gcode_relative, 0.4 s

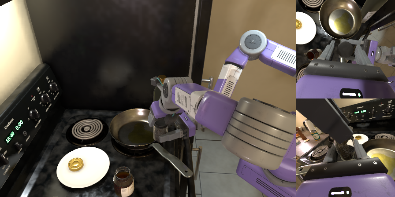R 399 311 162, 34 94 -9, 94 -34 0, 50. L 401 306 221, 47 -17 -87, -34 -94 0, 63. Camera -84 773 786, 62 -53 -58, -65 -76 -1

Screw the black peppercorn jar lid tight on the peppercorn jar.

T1 G91 G1 X0.0 Y0.0 Z0.0 A0.0 B0.0 C0.0 S40.6
T2 G91 G1 X-0.7 Y0.2 Z-2.5 A0.5 B9.7 C6.4 S63.1
